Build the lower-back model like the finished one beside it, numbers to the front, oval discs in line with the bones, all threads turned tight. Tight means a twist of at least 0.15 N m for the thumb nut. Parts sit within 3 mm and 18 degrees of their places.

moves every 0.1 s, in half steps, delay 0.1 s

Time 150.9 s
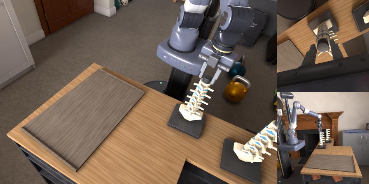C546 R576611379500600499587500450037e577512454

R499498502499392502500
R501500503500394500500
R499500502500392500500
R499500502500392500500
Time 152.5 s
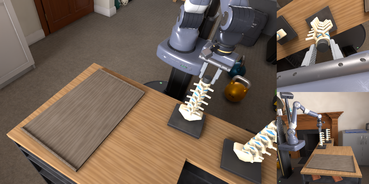C546 R576611379499600500410499544032e577512453

R497498501500468500500
R499498502500488500500
hold
hold
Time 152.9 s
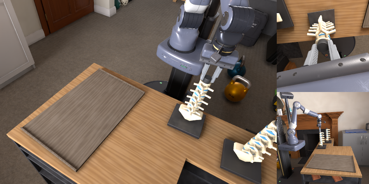C546 R576611379499600500405499530028e577512453

R499498502498546499500
R499498502498590499500
R499498502501606498500
R499498502501608498500
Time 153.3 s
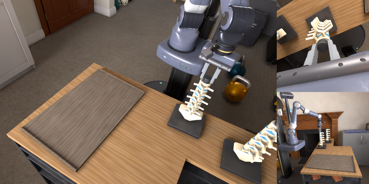C546 R576611379499600500433499575028e577512453

R499498502498606499500
R497498501498610499500
R499498502498608499500
R499498502498610499500
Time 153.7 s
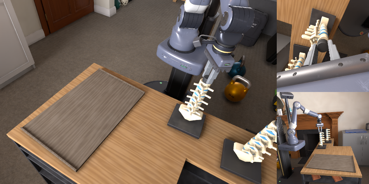C546 R576611379499600500508500600028e577512453

R499498502498606499500
R499498502498608499500
R497498501498608499500
R497498501500610500500
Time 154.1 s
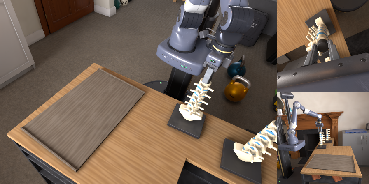C546 R576611379500600499578501563028e577512453

R497498501500606500500
R499498502500608500500
R499498502500608500500
R499498502500608500500
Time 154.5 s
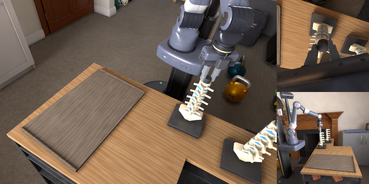C546 R576611379499600500599501488028e577512453

R499498502500610500500
R499498502500610500500
R499498502498610499500
R499498502498604499500
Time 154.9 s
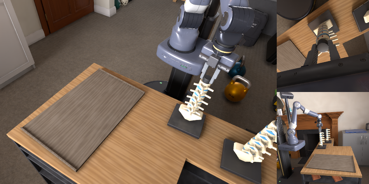C546 R576611379499600499559500419028e577512453

R499498502500578500500
R499498502500552500500
R499498502500540500500
R499498502500496500500
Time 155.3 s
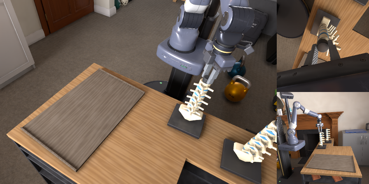C546 R576611379499600500517500402028e577512453

hold
hold
hold
hold
R499498502500498500522
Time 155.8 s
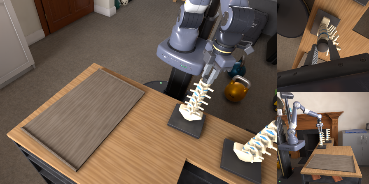C546 R576611379499600500525500403028e577512453

hold
hold
R499500502
R499500502500500500511
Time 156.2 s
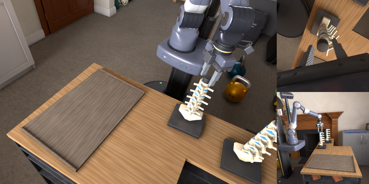C546 R576611379499600500526500403050e577512453

R499490502
R499476502500500500521
R499456506
R498436514500500500540
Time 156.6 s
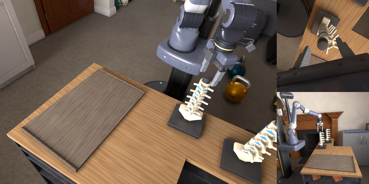C546 R576606380499600500526500403078e577511456

R498430539500500500532
R499432563
R500448585
R499466598
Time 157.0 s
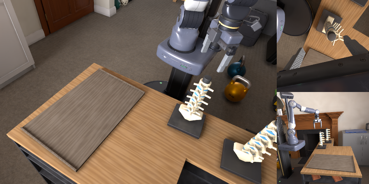C546 R576592392499600499526500403110e577507472

R498482589
R499492567
R500496539
R500498515
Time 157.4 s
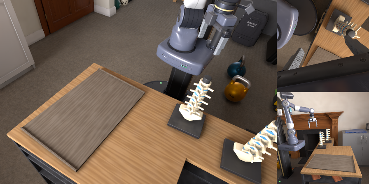C546 R576590407498600499526500403110e577507488

hold
hold
hold
hold
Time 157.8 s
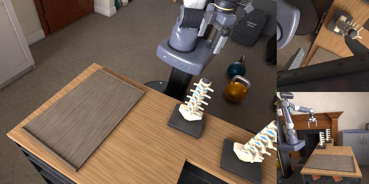C546 R576590407498600500526500403110e577507488

hold
hold
hold
hold
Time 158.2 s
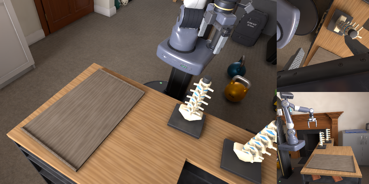C546 R576590407499600500526500403110e577507488

done
